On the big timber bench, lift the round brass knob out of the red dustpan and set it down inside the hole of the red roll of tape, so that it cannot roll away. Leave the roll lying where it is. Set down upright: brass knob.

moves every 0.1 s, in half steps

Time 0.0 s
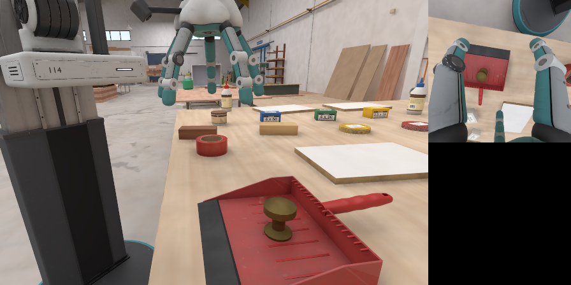C517 R495508345500600500562500579158t500410647i585472647m553573647r447573647l415472647e427385391

R497498499
R501502497t500504500i496501500m498497500r502497500l504501500
R507506496t500507500i493502500m496494500r504494500l507502500
R515512491t500510500i491503500m494492500r506492500l509503500
R520518487t500510500i491503500m494492500r506492500l509503500
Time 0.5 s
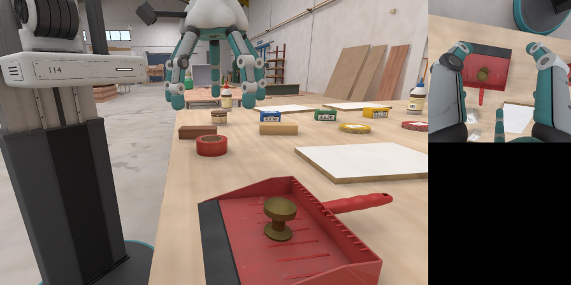C517 R498511344500600500562500579145t500419647i577475647m548565647r452565647l423475647e429386390

R524524485t500509500i490503500m494492500r506492500l510503500
R527526483t500506500i490504500m494491500r506491500l510504500
R530526484t500505500i490504500m494491500r506491500l510504500
R530526484t500505500i490504500m494491500r506491500l510504500
R529528482t500506500i490503500m494491500r507491500l510503500
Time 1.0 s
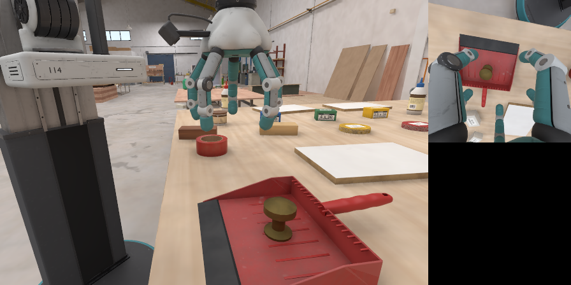C517 R506518340499600500562500579117t500430647i562480647m538552647r462552647l438480647e437393385

R529528482t500507500i489503500m493491500r507491500l511503500
R529528482t500508500i489503500m493491500r507491500l511503500
R530528484t500509500i489503500m493491500r507491500l511503500
R528530485t500509500i495502500m497496500r503496500l505502500
R528530485t500509500i495502500m497496500r503496500l505502500
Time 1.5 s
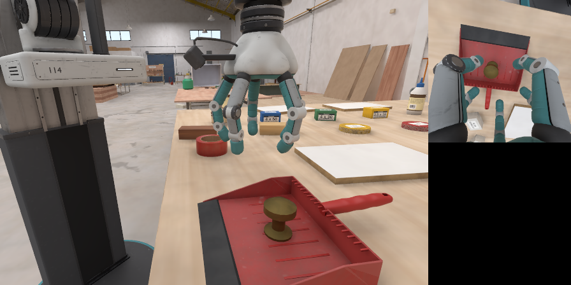C517 R515526335499600500562500579090t500443647i549484647m530541647r470541647l451484647e445402380

R526532484t500509500
R526532484t500505500
R526532484t500505500
R524534485t500503499i495502499m496495499r503495499l505502499
R519532488t500507499i490503498m494491498r506491498l510503498
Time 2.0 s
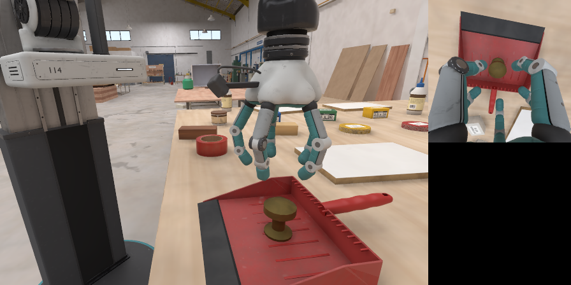C517 R522536331499600500562500579078t500451647i544486647m527537647r473537647l456486647e452412376

R514528492t500501500i500500499m500500499r500500499l500500499
R507522496i503499500m502503500r498503500l497499500
R502516499
R499508498
R497502499
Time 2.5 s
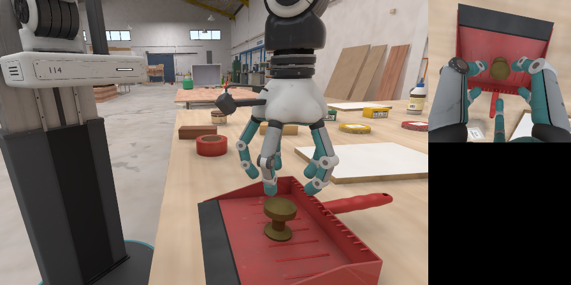C517 R524541330500600500562500579079t500452647i545486646m528538646r472538646l455486646e455418375

hold
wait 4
R496496500
hold
hold
R497500499t500501500
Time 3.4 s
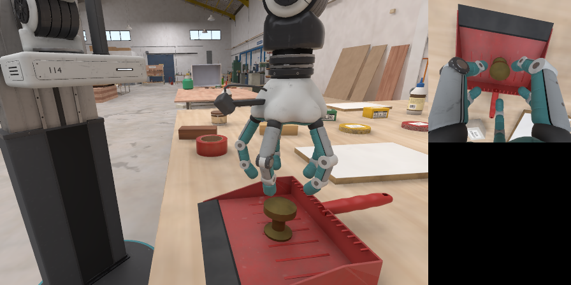C517 R524540330500600500562500579079t500452647i545486646m528538646r472538646l455486646e454417375

R497510499t500504500i497501501m498497501r502497501l503501501
R497524499t500505500i496501501l504501501
R497538499t500505500i496501500m497496500r503496500l504501500
R498546501t500505500i495502500m497496500r503496500l505502500
R498542501t500505500i495502500m497495500r504495500l505502500
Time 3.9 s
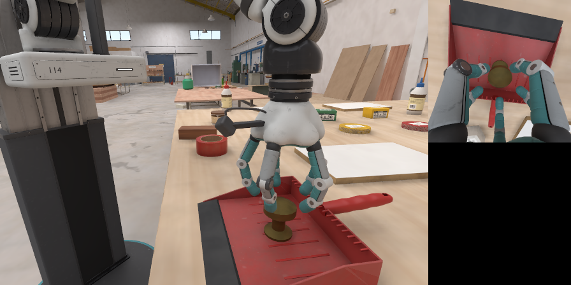C517 R524549330500600500562500579067t500459647i540487647m525534647r475534647l460487647e456422374

R496534500t500506500i495502500m497496500l505502500
R497520499t500506500i495501500m497496500r503496500l505501500
R497510499t500506500i495501500m497496500r503495500l505501500
Rt500505500i495501500m497496500r503495500l505501500
Rt500501500i495502500m497496500r503495500l505502500
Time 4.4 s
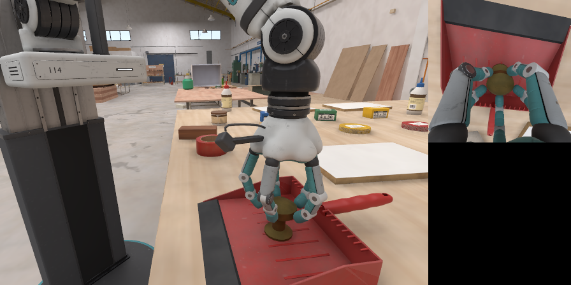C517 R524554330500600500562500579052t500467647i533489647m521528647r480527647l467489647e458425373

Ri495502500m497496500r504495500l505502500
R497500499i499500500m500500499r501499500l505502500
Rt500505498i493502497m496494497r505494497l506502497
Rt500515494i480507491m488484491r513484491l518506491
Rt500523489i469511483m481474484r519474483l529509483
Rt500525488i466512480m479472481r521472480l532510481
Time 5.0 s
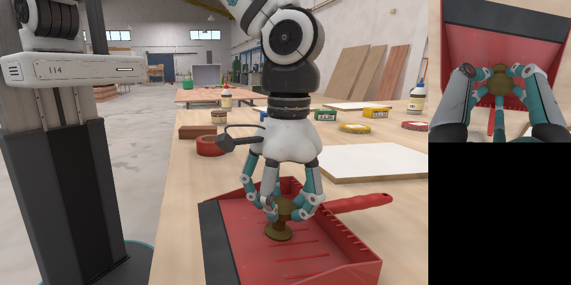C517 R524554330500600500562500579047t500469646i531489646m519526646r481525647l471491646e458426373

R498494501
R498482501
R498466501
R497446499m480472481
R495428503
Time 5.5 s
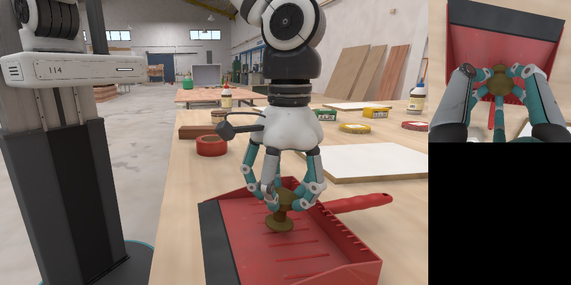C517 R524548331500600500562500579047t500469646i530490646m519526646r481525646l471491646e456422374

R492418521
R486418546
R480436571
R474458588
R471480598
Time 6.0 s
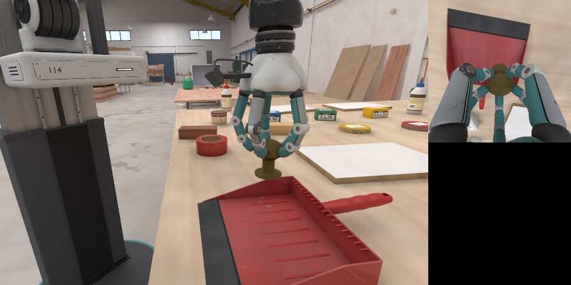C517 R520531344500600500562500579047t500469646i530490646m519526646r481525646l471491646e450405383

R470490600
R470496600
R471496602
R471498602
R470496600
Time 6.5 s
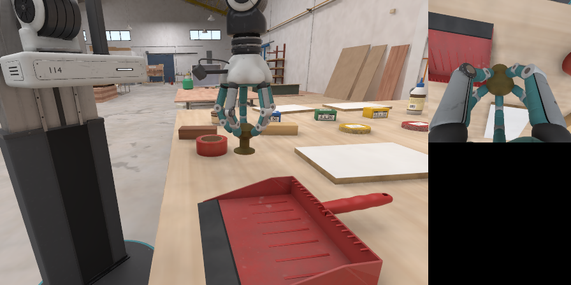C517 R513530372500600499562500579046t500470646i530489646m519526646r480524646l471491646e445395396

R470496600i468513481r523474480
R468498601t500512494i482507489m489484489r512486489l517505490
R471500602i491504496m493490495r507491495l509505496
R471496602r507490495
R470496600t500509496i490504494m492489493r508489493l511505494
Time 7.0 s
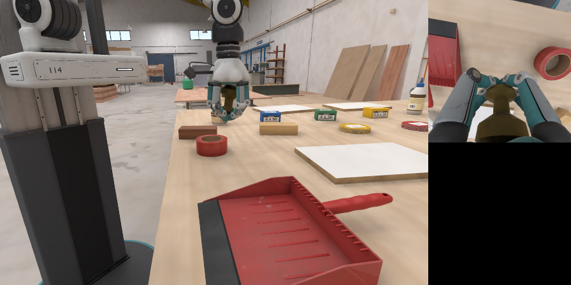C517 R506530399500600499562501579005t500487639i507497637m506508638r495507638l493496637e441389409

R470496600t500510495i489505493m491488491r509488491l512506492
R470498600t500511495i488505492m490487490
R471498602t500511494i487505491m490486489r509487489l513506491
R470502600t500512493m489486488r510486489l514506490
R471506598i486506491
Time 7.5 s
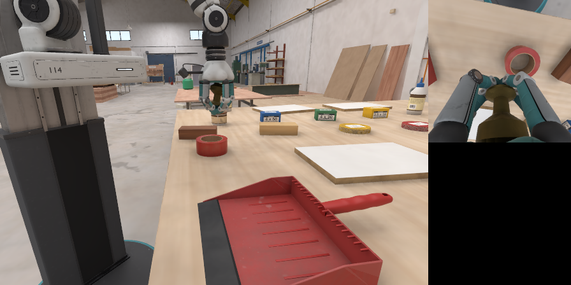C517 R498531426500600499562501579004t500488641i506497638m506508639r495507639l493496638e437386421

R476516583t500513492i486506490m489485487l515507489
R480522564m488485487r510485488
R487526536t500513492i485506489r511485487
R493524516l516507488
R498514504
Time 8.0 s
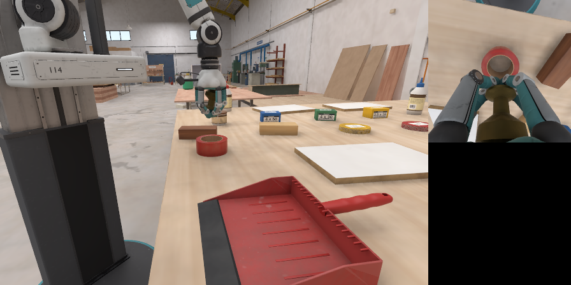C517 R494537441500600500562501579003t500488642i506497639m506508640r495507640l493497639e440389428

Rt500514491m488484486r511484486
Ri484506488
hold
R498498497l517507487
R505500485m488483486r512484486
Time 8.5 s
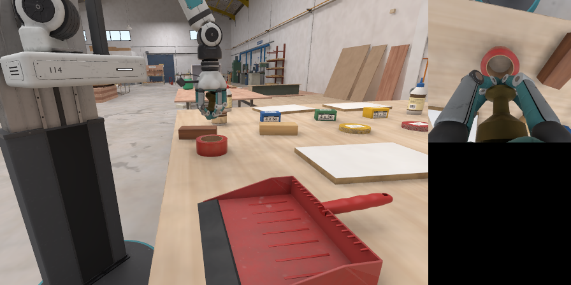C517 R495537440500600500562500579003t500488642i506497639m506508640r495507640l494497639e440389428

R514502470i484506487
R523502458
R530502446t500515491m488483485
R537504435
R543510424r512483485
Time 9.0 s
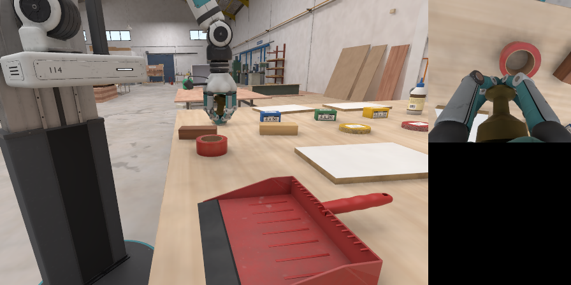C517 R503539427500600500562500579003t500489642i506497639m506508641r495507641l494497640e445392422

R545524421t500515490i483507487m487483485
R545542423m487483484l518507486
R534560441
R523570460t500516490i483507486m487482484
R511568477
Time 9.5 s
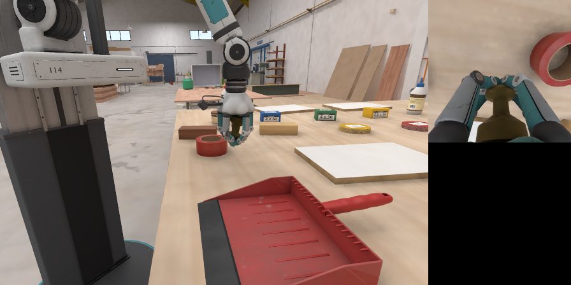C517 R513554411499600500562500579003t500489643i506497640m506508641r495507641l494497640e457403414

R504560488i482507486
R500548496t500516489
R499538498r513482484
R497524499l519507485
R497512499i482507485m487481483
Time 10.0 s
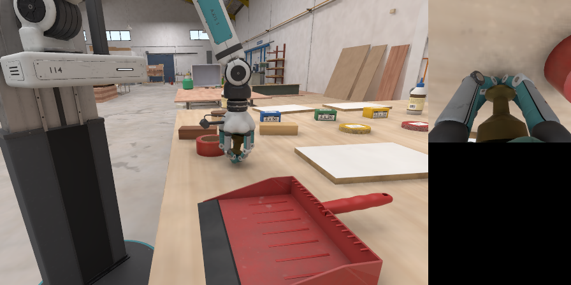C517 R513565410500600500562500579003t500489643i506497640m506508641r495507641l494497640e464413413

R497502499
Rm486481483
hold
Rt500517488
Rt500513491i486505489m489485487r510486488l515506489
Rt500504498i495502497m496495497r504495497l505502497
Rt500499500i501500500m501500500r501500500l500500499
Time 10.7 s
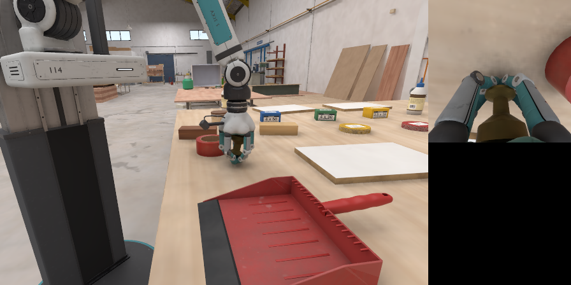C517 R513565410500600500562500579004t500488643i506497640m506508642r495507642l493497641e464413412

Rr500500499l500500499
Rt500500499i500500499m500500499r500500499l500500499
Ri500500499r500500499l500500499
Rt500499499i502500500m500501499r499501499l498500500
Rt500493500i510497502m504506501r495507501l491498502
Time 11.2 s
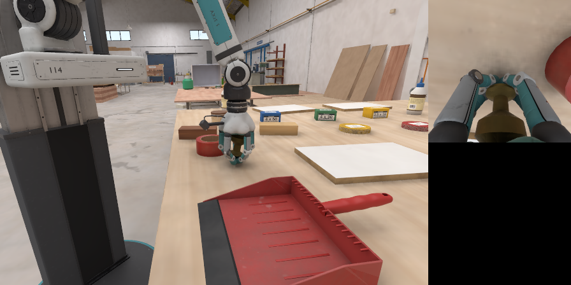C517 R513565410500600500562500579011t500485644i509496641m508511643r493510643l491496641e464413412

Rt500488501i517495504m508511502r490513502l485496504
Rt500483502i520494504m510514503r486519503l482495504
Rt500483502i520494504m511515503r487517503l480494504
Rt500486502i520494502m510514502r491512502l479494502
Rt500489501i517495501m509513501r494509501l483495501
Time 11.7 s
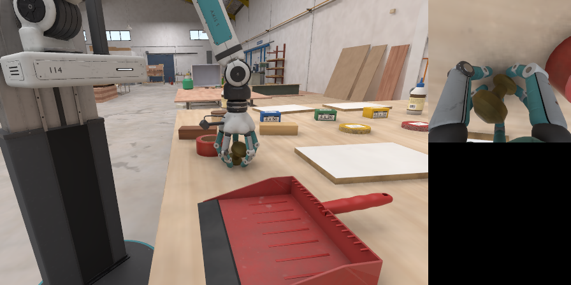C517 R513565410500600500562500579057t500463646i534489646m521528646r478530646l466489646e464413413

Rt500490500m508510500r494508500l488496500
Rt500492500m505507500
Rr497504500l497499500
hold
hold
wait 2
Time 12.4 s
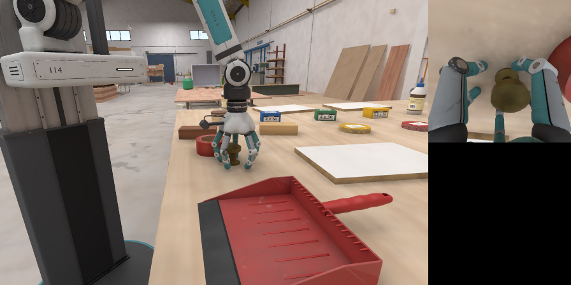C517 R513565410500600500562500579079t500452647i545485646m528539647r472538646l455485646e464413413

R491488508t500504500i497501500m498497500r502498500l503501500
R483474515t500505500i496501500m497496500r503496500l504502500
R483460515t500505500i496501500m497496500l504502500
R486452511t500505500i496501500m497496500r502496500l504501500
R491460505t500505500i496501500m497496500r502496500l504501500
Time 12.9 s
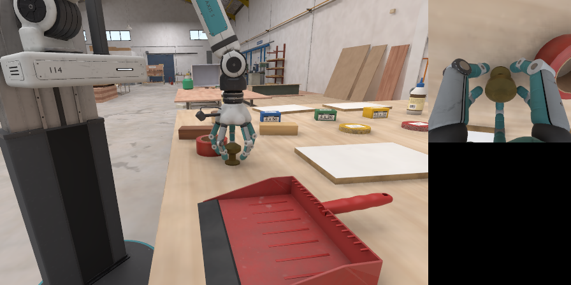C517 R511558413500600500562500579069t500458647i541486646m525535647r475535646l459487646e460407414

R496472500t500505500i496502500m497496500r502497500l504501500
R497486499t500505500i496502500m497496500r503497500l504501500
Rt500505500i496501500m497496500r503497500l504501500
Rt500505500i496501500m497496500r503497500l504501500
Rt500505500i496501500m497496500r502497500l504501500
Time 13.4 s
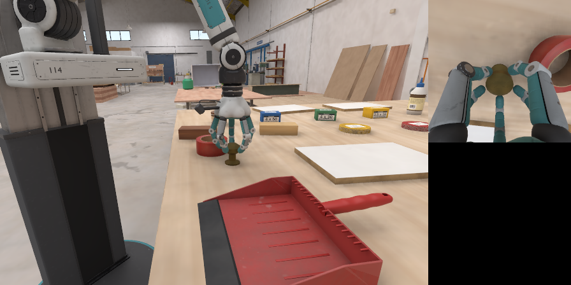C517 R510555413500600500562500579055t500466647i536488646m521529647r479530646l464488646e458404414

Rt500501500i496501500m497496500r502496500l504501500
Rt500499500i496501500m500499500r502496500l504502500
Ri496501500r499500500l504502500
Ri496501500l499500500
Rt500505498i495502498m496495498r504495498l505502498
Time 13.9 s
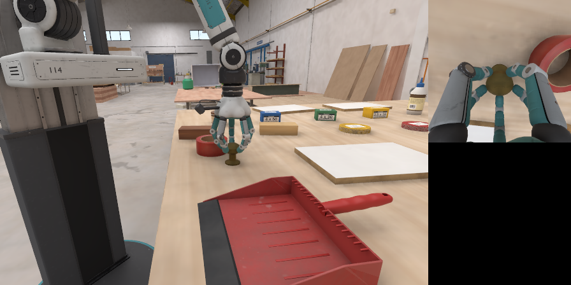C517 R510555413500600500562500579053t500466647i531490647m520528647r479528647l468490647e458404414

Rt500514494i483506492m488483491r512484492l518506492
R497496499t500522489i472509484m481474483r519474484l530509484
R497482499t500524488i469510481m480472481r520472481l533510481
R497464499i470510482r520473482
R497442502
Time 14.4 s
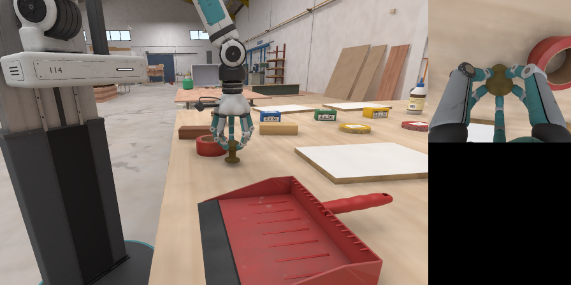C517 R510552413500600500562500579047t500469645i529490645m519525646r481526646l470490646e456402414

R493426511r519473482
R479422534m480474482
R462430561
R450456582
R446482592
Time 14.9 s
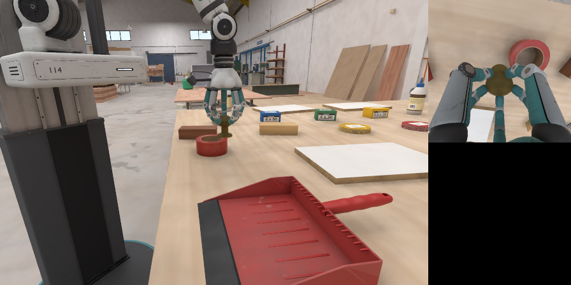C517 R504535425500600500562500579047t500469645i529490645m519525646r481526646l470490646e443390420

R450498582
R459504567
R472510546
R482512528
R490508511
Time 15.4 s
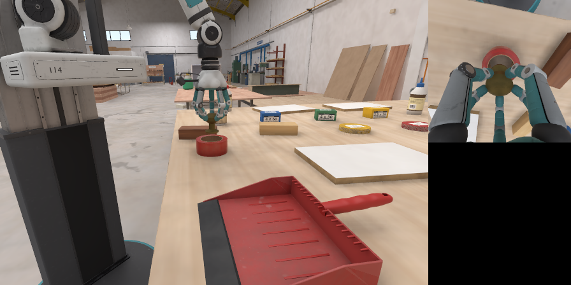C517 R494537441500600500562500579047t500469645i529490645m519525646r481526646l470490646e440389428

Ri471511483
hold
hold
R497510499
R497524499
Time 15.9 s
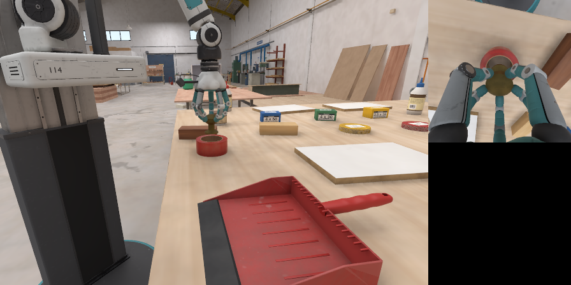C517 R494538441500600500562500579047t500469645i529490645m519525646r481526646l470490646e441389428

R497536499
R500542500
R497546499
R497546499t500523489m481473482r518472482
R497538499
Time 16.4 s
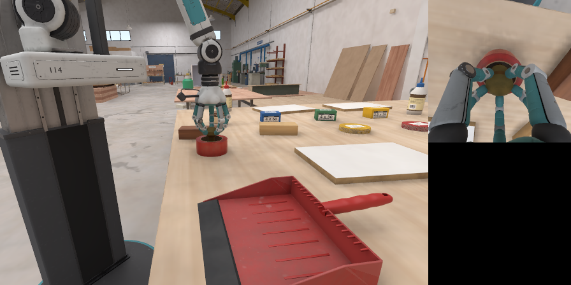C517 R494550441500600500562500579047t500469645i529490645m519525646r481526646l470490646e449397430

R497528499
R497516499
R497508499
hold
hold
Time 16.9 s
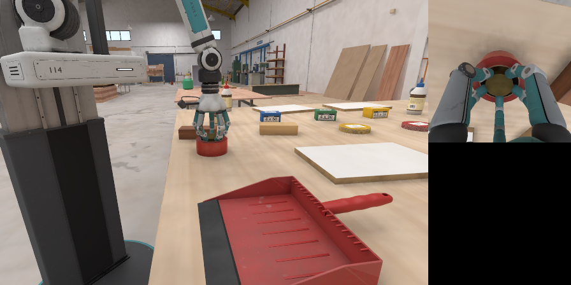C517 R494555441500600500562500579047t500469646i529490645m519525646r481526646l470490646e452400431

R497500499t500512496i484506494m490485493r510485493l517506493
R497502499t500499500i499500500m500499500r500499500l501500500
Ri501500500m500501500r500501500l499500500
R497502499m500501500r499501500
R497498499t500499500m500501500l499500500
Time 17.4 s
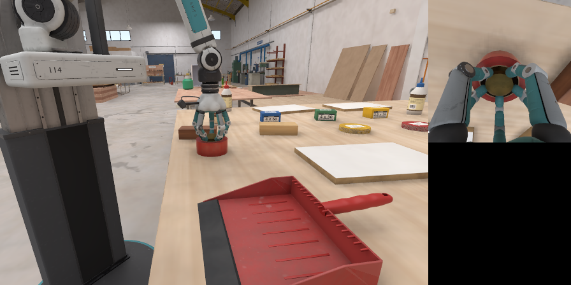C517 R494555441500600500562500579050t500467646i531489646m520526646r480527646l468490646e452400431

R497492499i501500500m501501500r499501500
R497480499t500495500i505499500m503504500r497504500l495498500
R497462499t500490500i511497500m506509500r494508500l491497500
R497440499t500487500i513496500m507510500r493510500l488496500
R497424499t500488501i513496501m507511501r493510501l488496501
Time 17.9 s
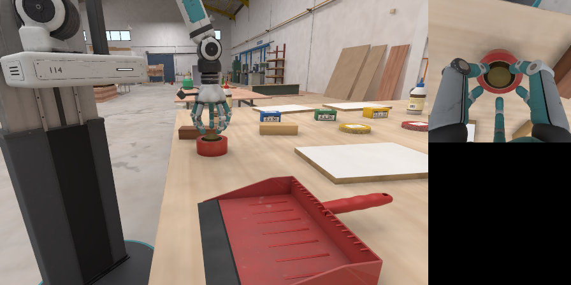C517 R494545441500600500562500579072t500455646i542486646m526535646r474536646l458486646e447395430

R499412498t500489500i512496500m507510500r493510500l489497500
R497410499t500490500i511497500m507509500r494509500l490497500
R497422499t500493500
R498442501i504499500
R500470500m501502500l498499500
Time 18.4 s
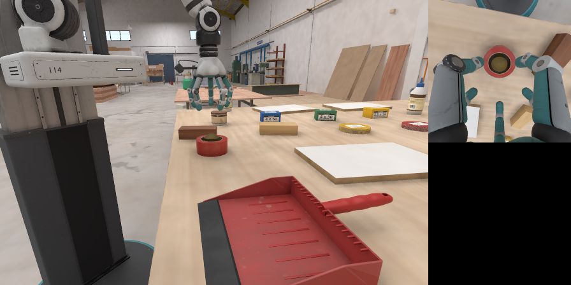C517 R494526441500600500562500579096t500444646i554483646m533545646r467545646l447483646e432384427

R499490498
R499498498
hold
hold
hold
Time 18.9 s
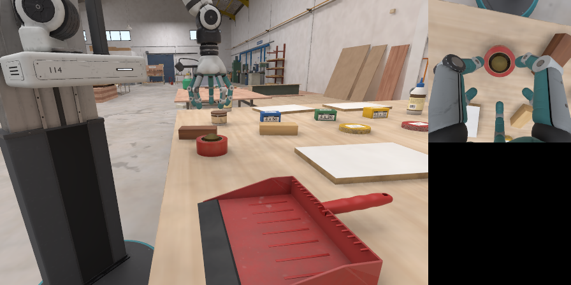C517 R494526441500600500562500579097t500443646i554483646m533546646r467546646l446482647e432384426

hold
hold
hold
hold
hold
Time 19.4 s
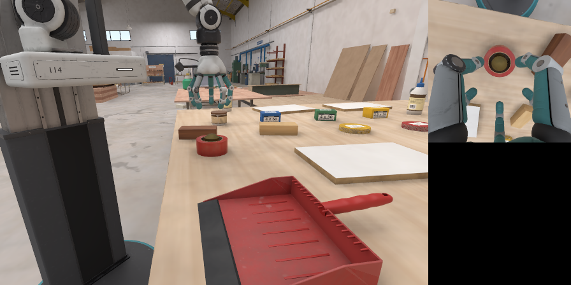C517 R494526441500600500562500579097t500443646i554483646m533546646r467546646l446482647e432384426

done
